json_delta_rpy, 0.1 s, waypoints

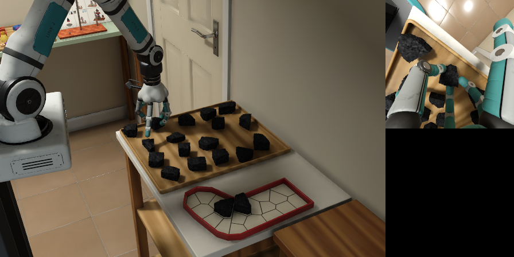R 461 272 45, 0 1 -100, 99 -13 0, 37, tips 0 -26 147, 109 -35 133, 16 22 147, -16 22 147, -107 -35 134. Base. Camera 217 -1089 849, 23 82 -52, 96 -29 -3

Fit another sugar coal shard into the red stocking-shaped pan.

{"arm": {"position": {"x": 1.7, "y": -2.4, "z": 12.7}, "rotation": {"roll": -0.5, "pitch": -0.5, "yaw": -0.2}, "grip": 0.14, "thumb": {"thumb_x": 0.0, "thumb_y": 2.7, "thumb_z": -1.2}, "index": {"index_x": -2.9, "index_y": 1.0, "index_z": 2.2}, "middle": {"middle_x": -2.1, "middle_y": -2.7, "middle_z": -0.6}, "ring": {"ring_x": 1.8, "ring_y": -2.5, "ring_z": -0.4}, "little": {"little_x": -2.3, "little_y": -0.5, "little_z": -2.2}}, "base": {"forward": 0.4, "left": 0.4, "turn_left": 0.0}}
